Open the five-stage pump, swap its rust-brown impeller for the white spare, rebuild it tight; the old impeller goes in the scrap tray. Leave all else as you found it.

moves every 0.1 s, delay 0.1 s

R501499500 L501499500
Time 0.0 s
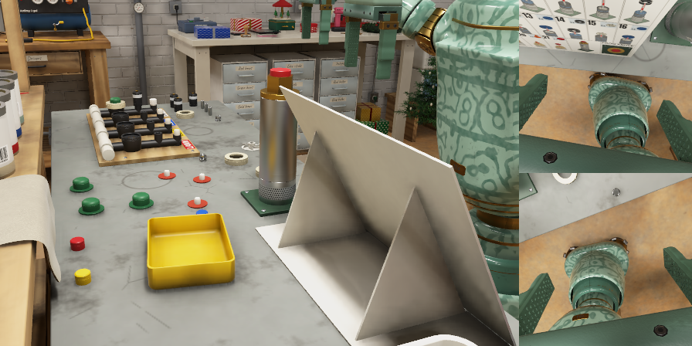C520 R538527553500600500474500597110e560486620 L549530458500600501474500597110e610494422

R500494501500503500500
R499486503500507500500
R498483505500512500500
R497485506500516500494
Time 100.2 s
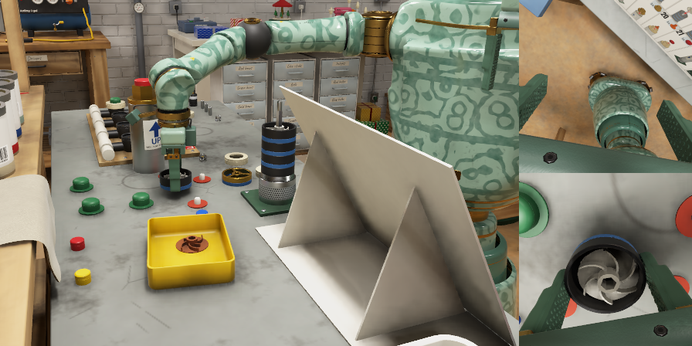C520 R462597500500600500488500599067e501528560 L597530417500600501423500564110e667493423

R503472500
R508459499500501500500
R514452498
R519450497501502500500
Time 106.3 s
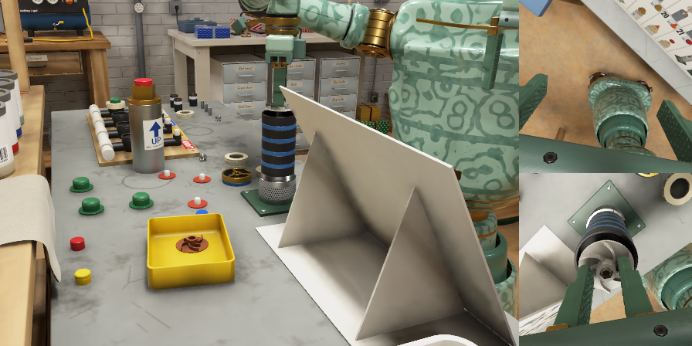C520 R516553491500600500511500599026e503506562 L598530417500600501423500564110e667494423

R501524501
R501523501
hold
R501514501
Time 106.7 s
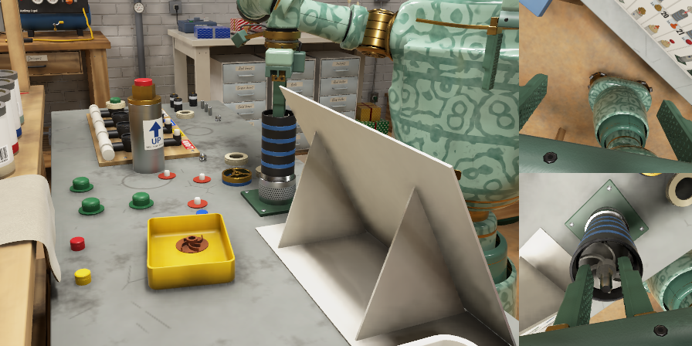C520 R516557491500600500512500599026e502508562 L598530417500600501423500564110e667493423

hold
hold
R500501501
R500488501
R500471501499500500500
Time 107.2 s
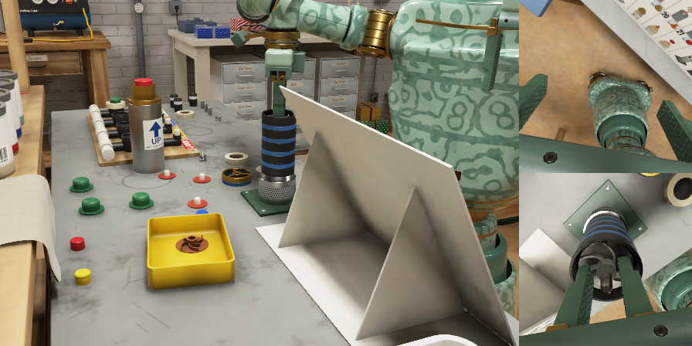C520 R516555491500600501511499599026e503507561 L597530416500600501423500564110e667494423

R500461503
R495468509
R487481516500500500526
R479495525
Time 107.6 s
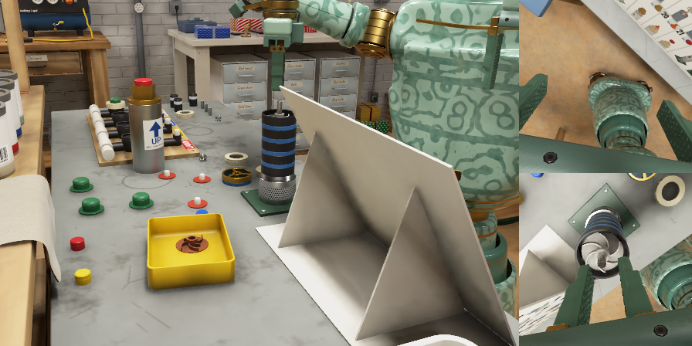C520 R513542494500600500511500599041e504500566 L598530416500600501423500564110e667493423

R475506532500501500540
R475520534501501500531
R476531532501501501506
R478540528
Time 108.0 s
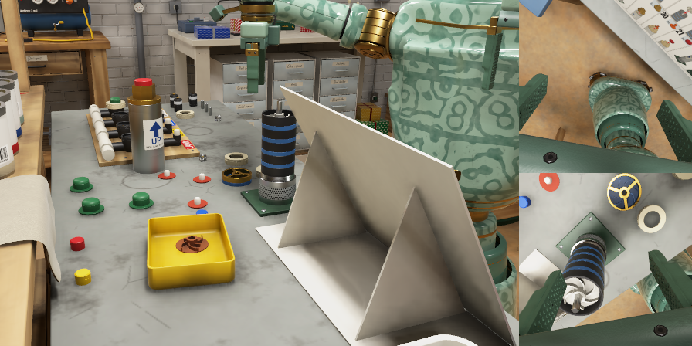C520 R502550508500600500513500599087e502506580 L597530417500600501423500564110e667493423

R482544524
R487548519
R491550514
R493552510
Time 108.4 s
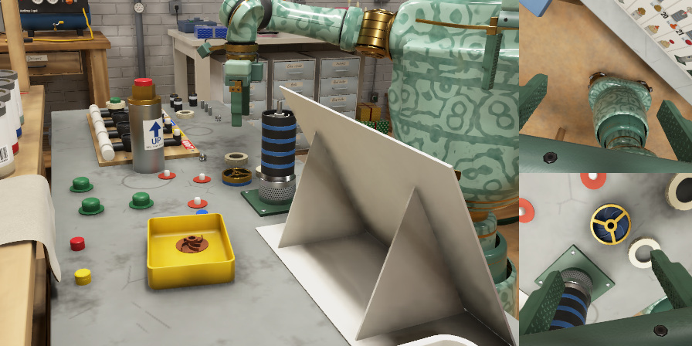C520 R495574517500600500513500599087e502516589 L597530417500600501423500564110e667493423

R495551507
R498544504
R500533502
R500517501
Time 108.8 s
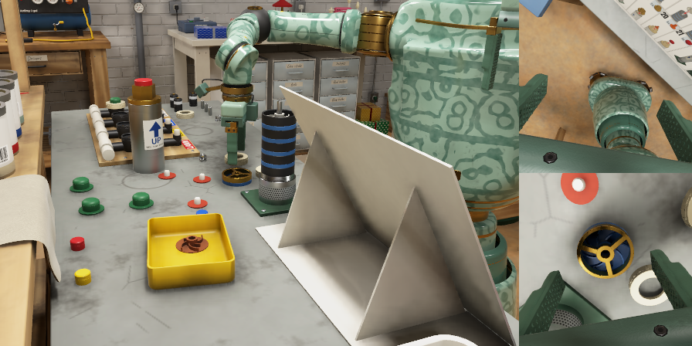C520 R494591518500600500513500599087e501523589 L597530417500600501423500564110e667493423

hold
hold
R501499500
R501501500
R500508500
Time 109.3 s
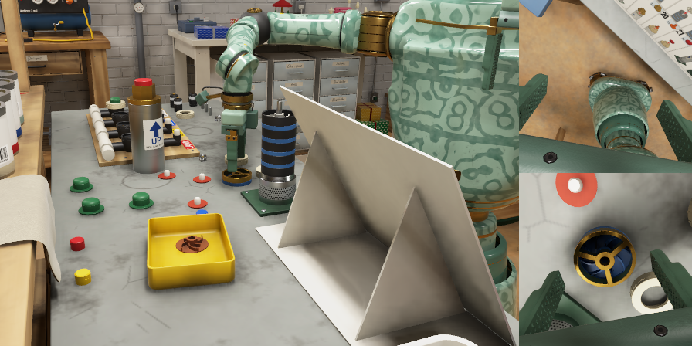C520 R494592518500600500513500599087e501524589 L597530417500600501423500564110e667493423

R500515500
R501518500
R501517500
R501512500
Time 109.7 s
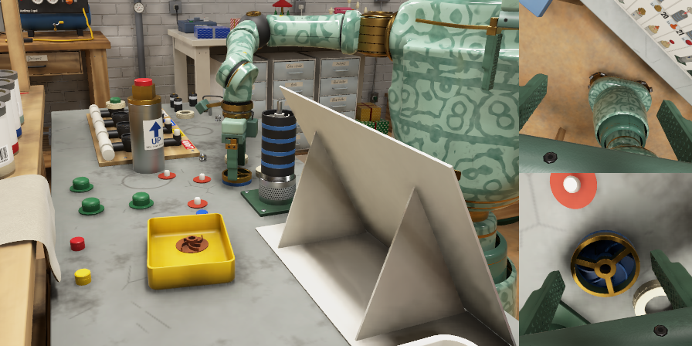C520 R494600518500600500513500599087e501527588 L597530417500600501423500564110e667493423

R501507500
hold
hold
R500499501500500500460
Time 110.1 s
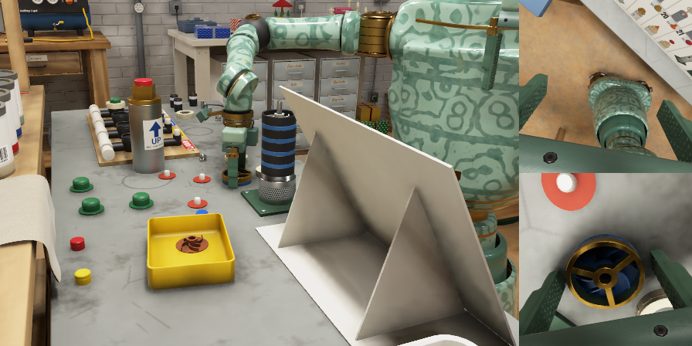C520 R494602518500600500513500599087e501527588 L597530417500600501423500564110e667493423

R500499501500500500460
R500500500500500500460
R501500500500500500490
R501499500500500500490
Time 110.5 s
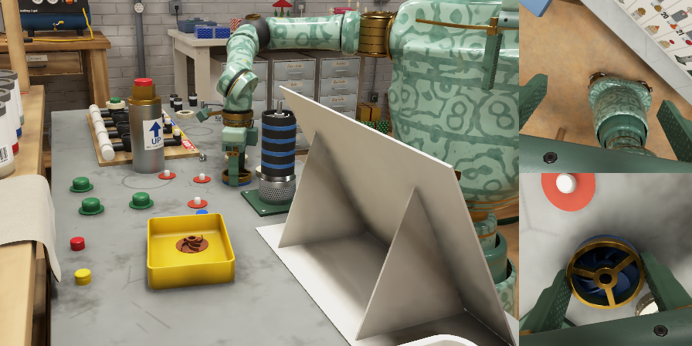C520 R494602518500600500513500599067e501527588 L597530417500600501423500564110e667493423

R500495500500500500490
R500491500
R501489500
R501489501
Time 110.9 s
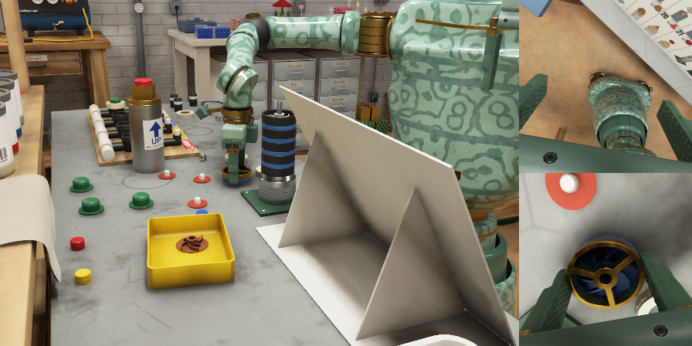C520 R494599518500600500513500599067e501526588 L597530417500600501423500564110e667493423

R500493500
R500497500
hold
hold
R500486500
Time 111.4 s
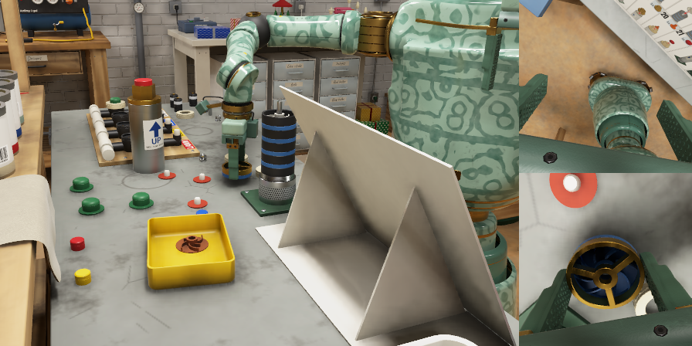C520 R494597518500600500513500599067e501526588 L597530417500600501423500564110e667493423

R501472500
R502461498
R503454496
R505450493
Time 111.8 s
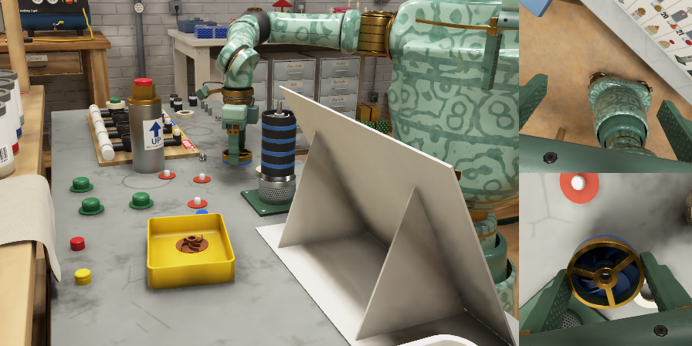C520 R494582517500600500513500599067e502521589 L597530417500600501423500564110e667493423

R507450491
R509451489
R511452486e500476486
R514454483
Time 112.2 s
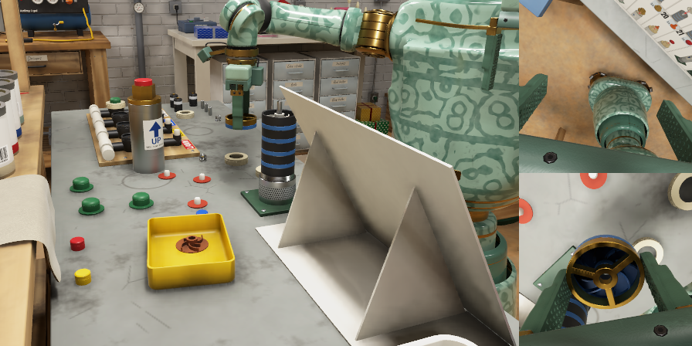C520 R498560513500600500513500599067e502512585 L597530417500600501423500564110e667493423

R516456480500501500500
R518460477
R521464474
R523473472
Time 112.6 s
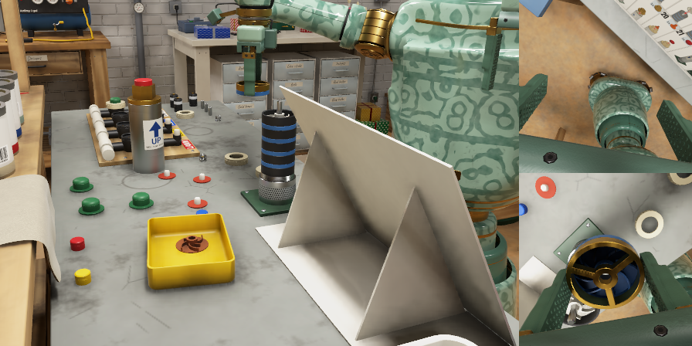C520 R507542503500600500514500599067e503502573 L597530417500600501423500564110e667493423

R523483471
R519496476
R514508483
R509516491
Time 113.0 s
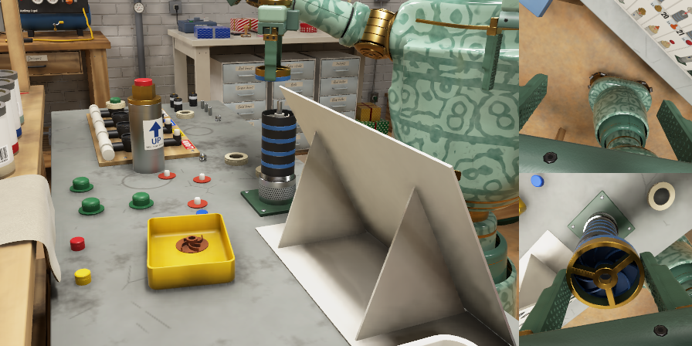C520 R515540492499600501514499599067e505499562 L597530416500600501423500564110e667493423

R505518495
R502511498
R501503500
hold
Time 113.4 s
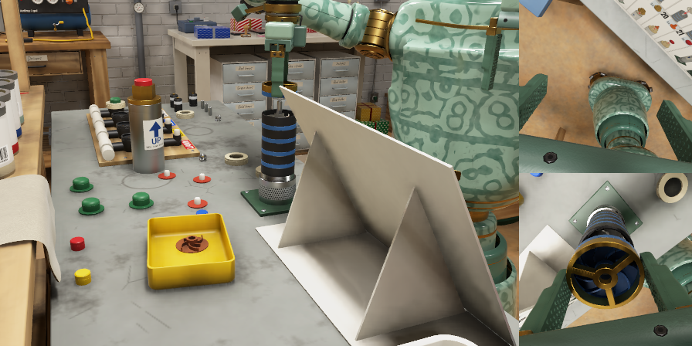C520 R516545491500600500514500599067e504502561 L597530416500600501423500564110e667493423

hold
R500505501
R500511501
R500512501
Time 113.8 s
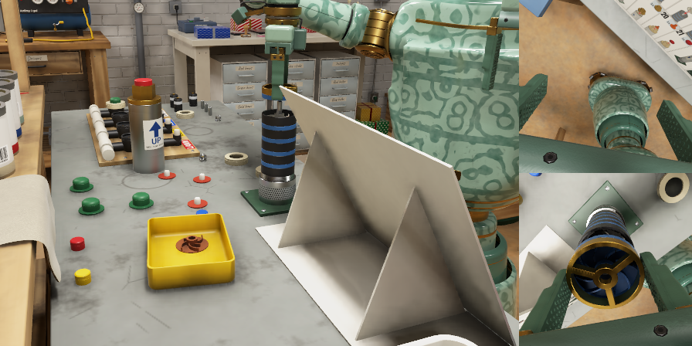C520 R516549491500600500514500599067e503503561 L597530416500600501423500564110e667493423

R501511501
R501512500
R500512500
R500509501
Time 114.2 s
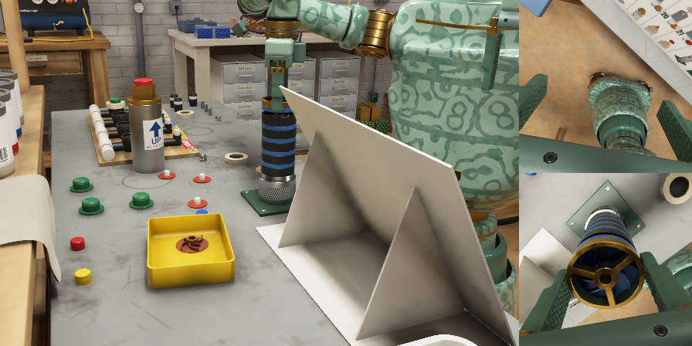C520 R516553491499600500514500599067e503506561 L598530417500600501423500564110e667493423

R500506501500500500519
hold
hold
hold
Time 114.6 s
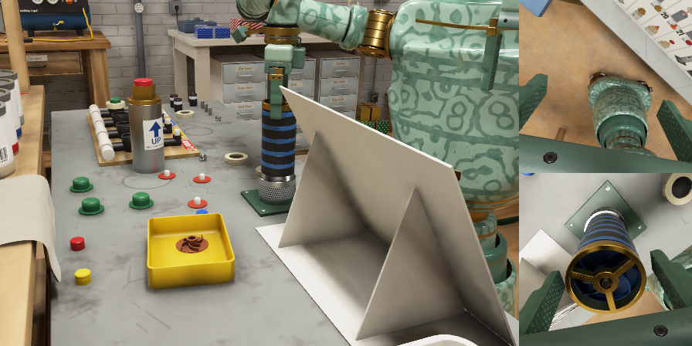C520 R516555491500600500514500599086e502507562 L597530416500600501423500564110e667494423

R501497501
R500490500
R500481500
R501478500
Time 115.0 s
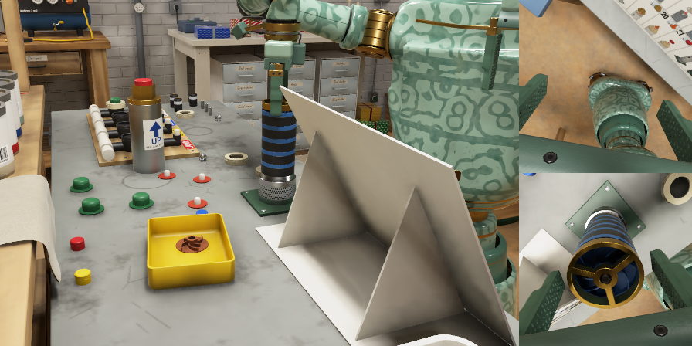C520 R516549491500600500514500599086e503505562 L597530416500600501423500564110e667493423

R501480501
R500488501
hold
hold
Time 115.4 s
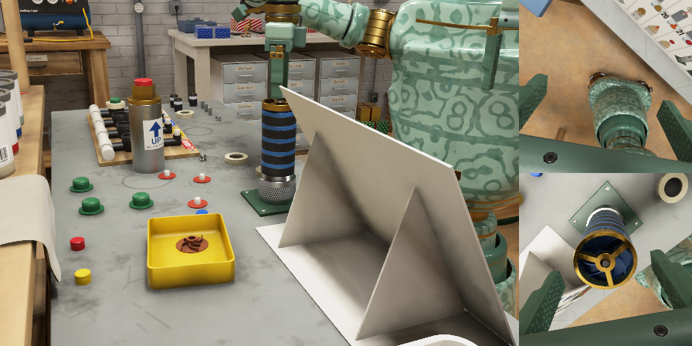C520 R516545491500600500514500599086e504502561 L597530417500600501423500564110e667493423

R501500500500500500468
hold
hold
hold
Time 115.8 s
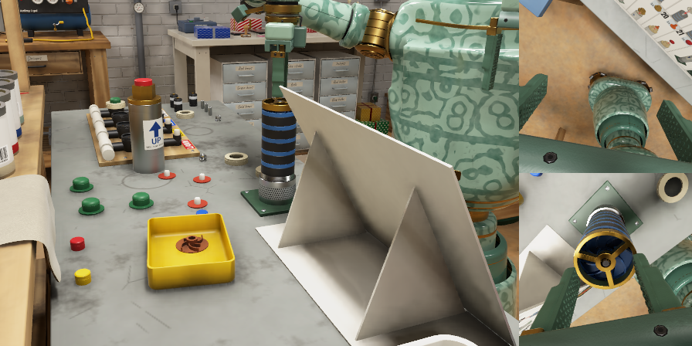C520 R516545491500600500514500599054e504502561 L597530417500600501423500564110e667493423

R500500501
R500506501
R500512500
R501514500
R501513501
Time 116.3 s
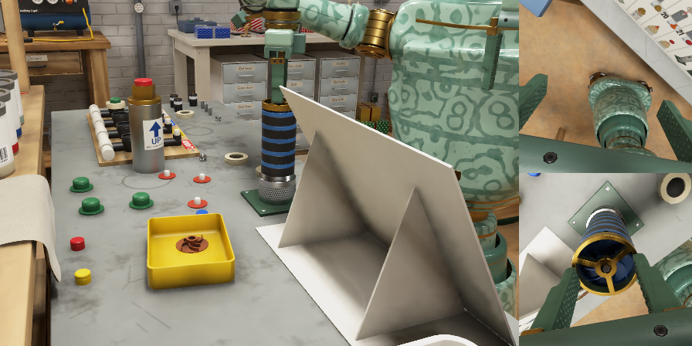C520 R516549491500600500514500599055e503504561 L597530417500600501423500564110e667493423

R501513501
R500515501
R500516501
hold
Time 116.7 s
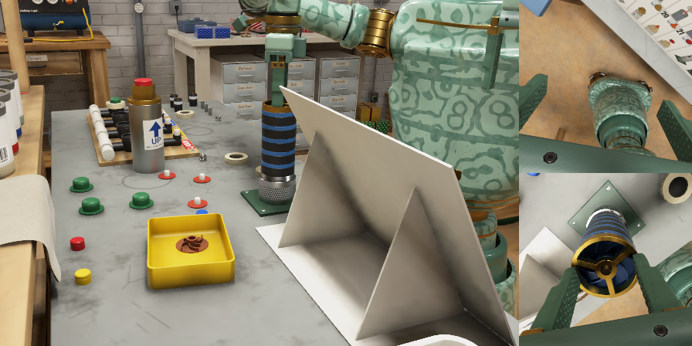C520 R516550491499600500514500599055e503505561 L598530417500600501423499564110e667493423

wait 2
R500504501
R500492501
R497482503
R493476506499501500500
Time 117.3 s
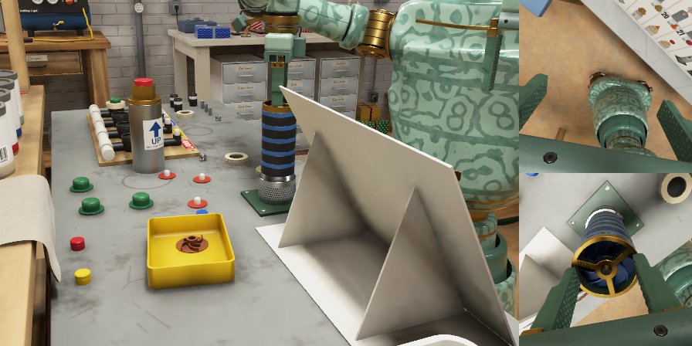C520 R515547491500600500514500599054e504503562 L597530416500600501423500564110e667494423

R481477513499504500500
R467481520500507500506
R458486526501508500500
R455489529501509500513
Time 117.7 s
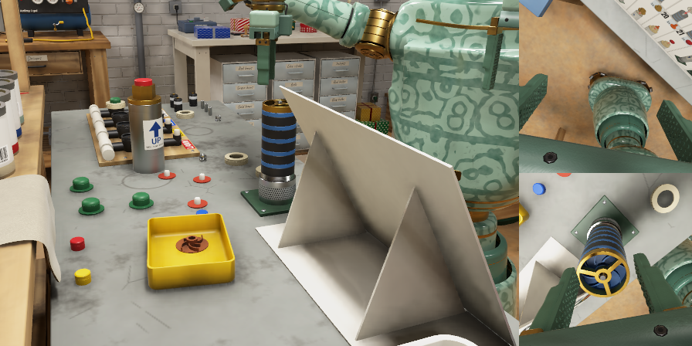C520 R505539497500600500521500598060e504499570 L597530416500600501423500564110e667493423

R454491529500510501500
R453493529500510501512
R452496530501509501500
R453498530501509501513
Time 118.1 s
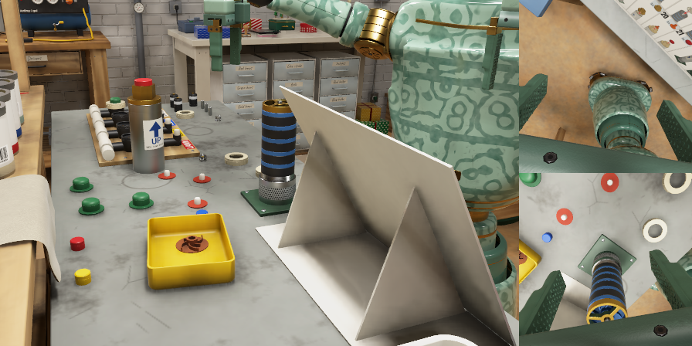C520 R482535511501600500536500593086e504499578 L597530417500600501423500564110e667493423

R453499530500509501500
R453500530500510501500
R452502530501510501500
R453504529501509501500
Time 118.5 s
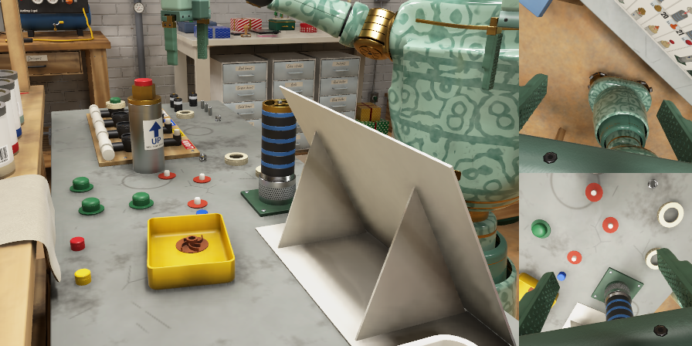C520 R460535524501600499550500587099e504499579 L597530417500600501423500564110e667493423

R454508528501509501500
R456512527501509501500
R467515521501507501500
R480516513501504501500
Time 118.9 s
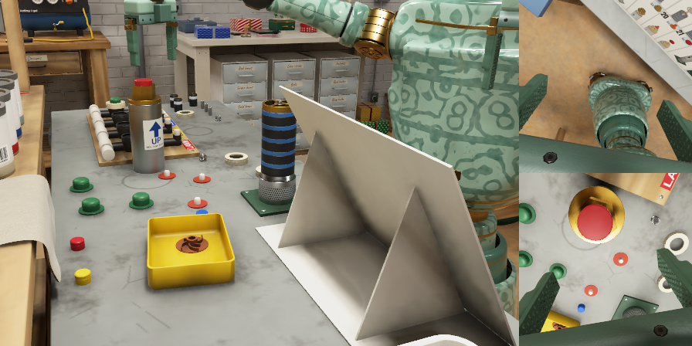C520 R442540535501600500560500580099e503502570 L597530417500600501423500564110e667493423

R491510506
hold
hold
hold
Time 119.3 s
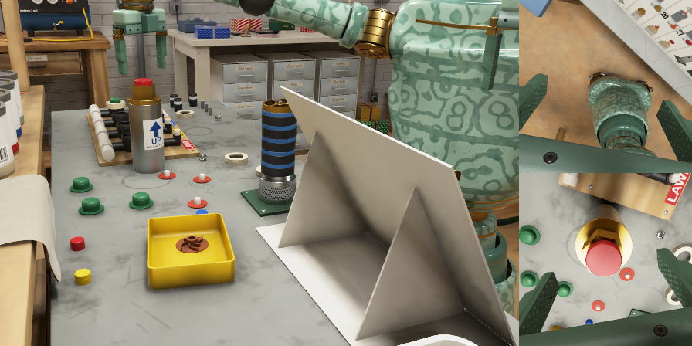C520 R440543536500600500561500579099e503503569 L597530417500600501423500564110e667493423

R499510500
R499522500
R500531500
R501536500499500500500
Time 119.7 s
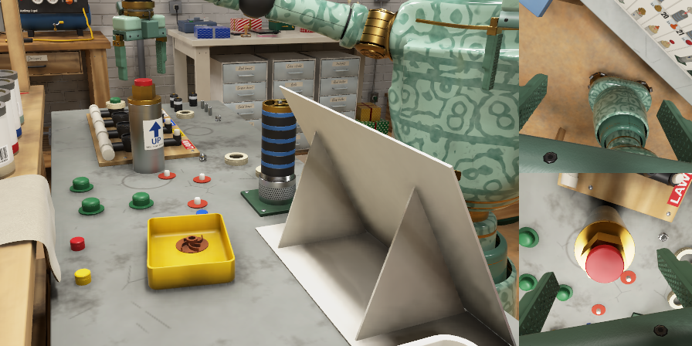C520 R440552536500600501561500579099e502508572 L597530417500600501423500564110e667493423

R501533500
R500526500
R500517500
R501509500
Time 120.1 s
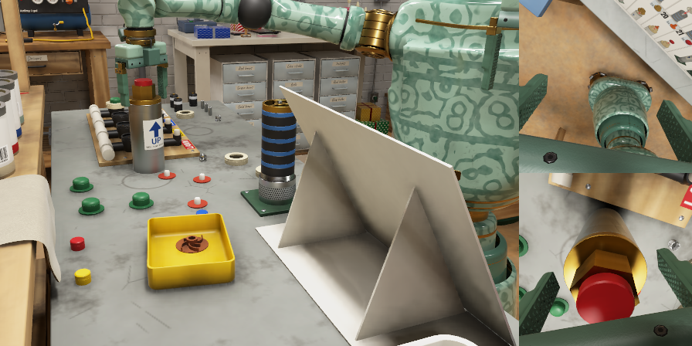C520 R439564536500600500561500579099e500513575 L597530417500600501423500564110e667493423

R501503500
hold
hold
R500499501500500500460
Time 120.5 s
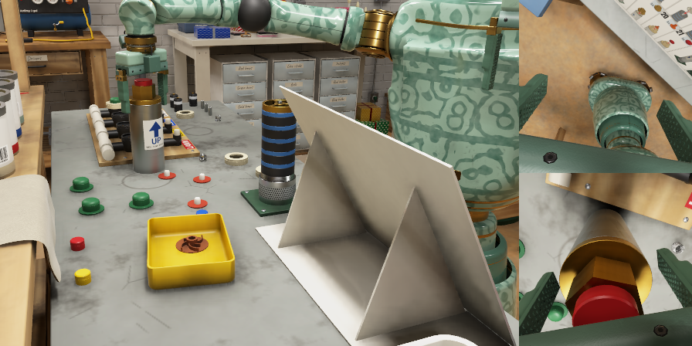C520 R440565535500600500561500579099e500514575 L597530417500600501423500564110e667493423

R500499501500500500460
R501499500500500500460
R501499500500500500490
R501499500500500500490
R501496500500500500490
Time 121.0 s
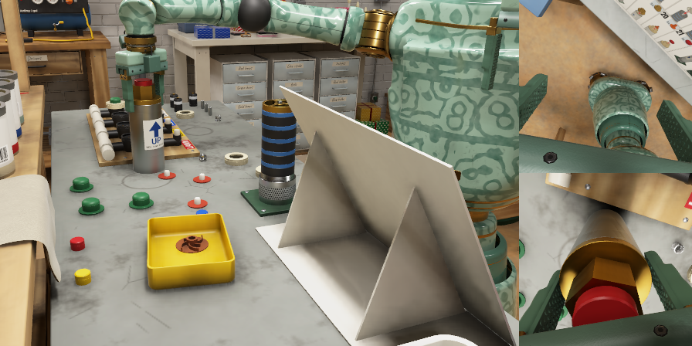C520 R440565536500600500561500579076e500514575 L597530417500600501423500564110e667493423

R500492500
R501488500
R502486500
R502489500
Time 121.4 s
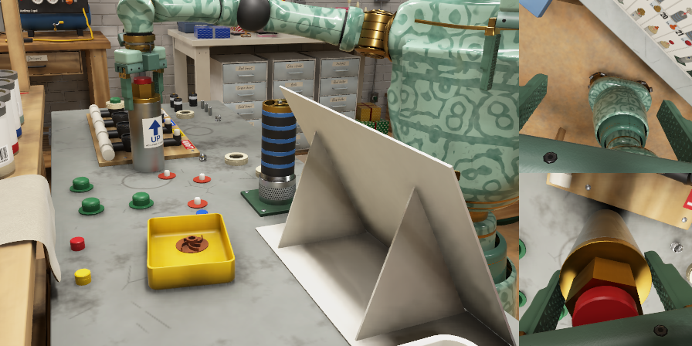C520 R439563536500600500561500579076e501513575 L597530417500600501423500564110e667493423

R501489500
hold
hold
hold
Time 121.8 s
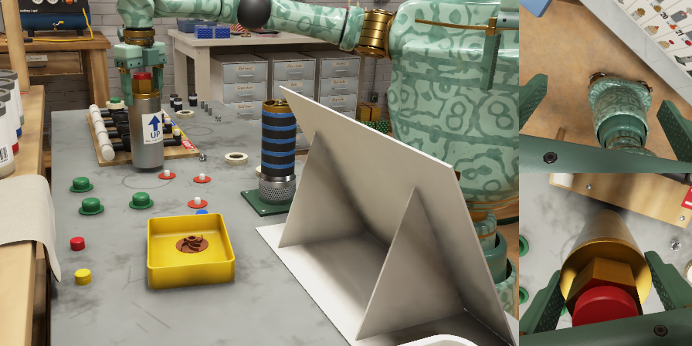C520 R439561536500600500561500579076e501512574 L597530417500600501423500564110e667493423

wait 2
R503495501
hold
R502494500
hold
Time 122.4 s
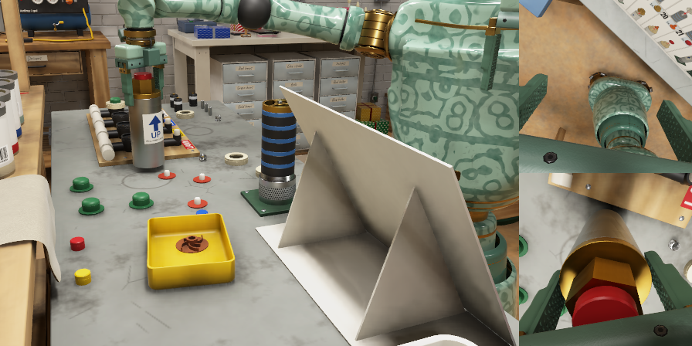C520 R439561536500600500561500579076e501512575 L597530417500600501423500564110e667493423

hold
R505484499
R509471496500498500500
R518461490500496500500
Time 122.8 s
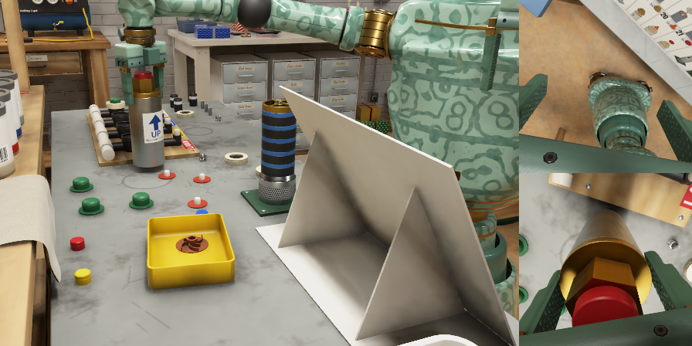C520 R441556535500600500560499580076e501509575 L597530417500600501423500564110e667493423

R526457484499494501500
R531457481499493500500
R534459480499492500500
R536461478499491500500
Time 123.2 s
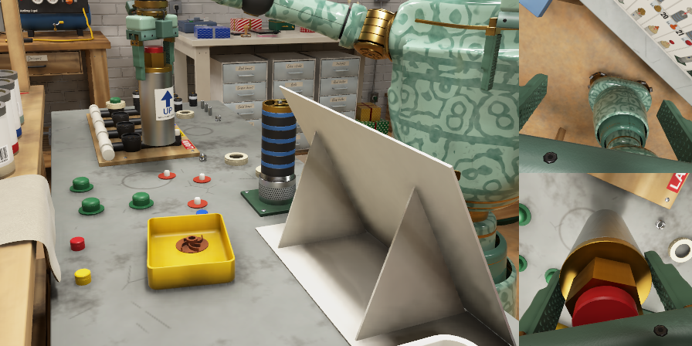C520 R453540528500600500551500586076e504501577 L597530417500600501423500564110e667493423

R537462478499491500500
R538463478500491500500
R539465477500491500500
R540466476499491500500
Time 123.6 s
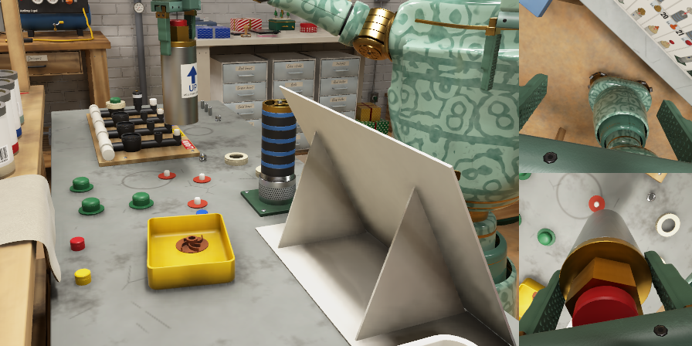C520 R467527519500600501541500591076e507493576 L597530417500600501423500564110e667493423

R541467476499490500500
R541468477500490499500
R541470477500490499500
R541472476499490500500
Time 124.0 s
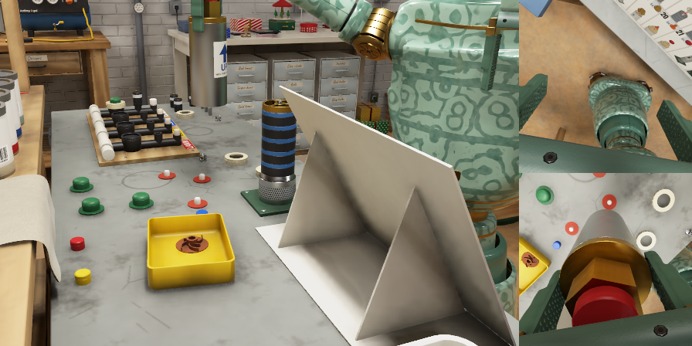C520 R487514508500600500525500597076e511485571 L597530416500600501423500564110e667493423

R542473475499490500500
R543475475500490500500e510488479
R544479475500489500500e510490479
R541487477500490500500e509492481
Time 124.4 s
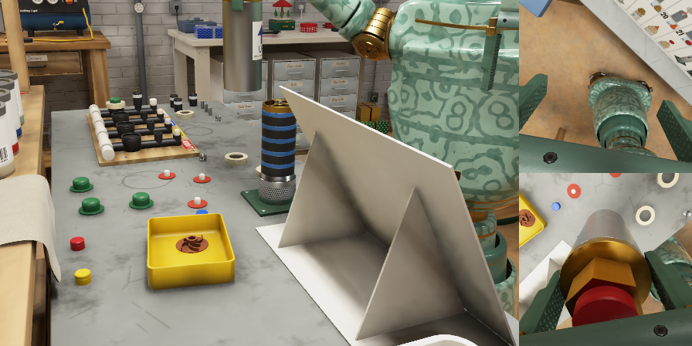C520 R505505497500600500509500600076e515480563 L597530416500600501423500564110e667493423

R535495480500492500500e506497484
R524504487500494500500e501502490
R513509494e497506497
R505505499500499500500e497505499
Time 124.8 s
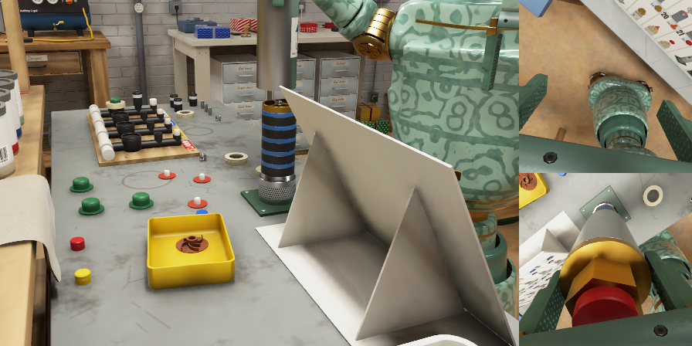C520 R516507491500600500500500600076e515481558 L597530416500600501423500564110e667493423

Re500500500
hold
hold
hold
